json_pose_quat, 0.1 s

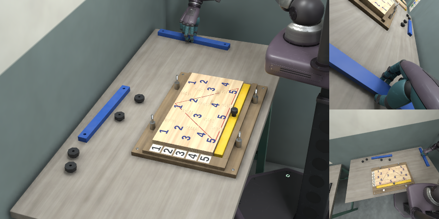R 613 -214 11, 0 0 -100, -7 100 0, 29, tips 16 23 125, 22 67 127, 3 67 126, -10 40 66, -21 39 59. Base. Camera -345 1691 1148, 41 -70 -59, -87 -49 -2
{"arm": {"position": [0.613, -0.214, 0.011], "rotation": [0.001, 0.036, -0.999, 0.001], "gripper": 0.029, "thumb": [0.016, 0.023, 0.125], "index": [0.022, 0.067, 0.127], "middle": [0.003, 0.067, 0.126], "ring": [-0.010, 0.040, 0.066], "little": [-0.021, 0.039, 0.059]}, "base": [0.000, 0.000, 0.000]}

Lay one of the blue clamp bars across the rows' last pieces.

{"arm": {"position": [0.613, -0.215, 0.047], "rotation": [0.001, 0.035, -0.999, 0.001], "gripper": 0.014, "thumb": [0.018, 0.048, 0.119], "index": [0.021, 0.057, 0.124], "middle": [0.004, 0.058, 0.123], "little": [-0.021, 0.040, 0.060]}}
